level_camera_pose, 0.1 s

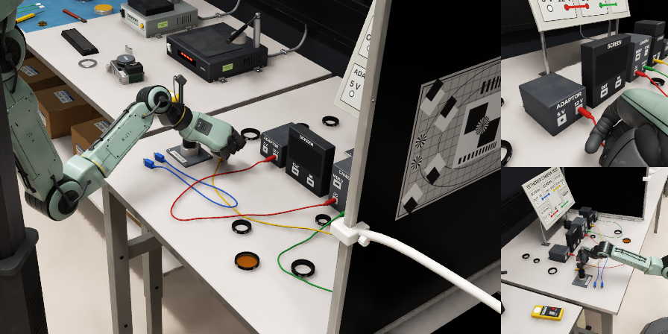R -18 1050 1687, 26 81 53, 90 -1 -43, 15, tips 22 32 129, 23 80 131, 7 52 89, -13 48 80. Base. Camera 1098, 3 55 83, 100 -5 0
R495763672526581553590499457015t500500500i500500500m500500500r500500500 B500500500

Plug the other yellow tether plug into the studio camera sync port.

R495764672514583555597500476015t499500500r500500499
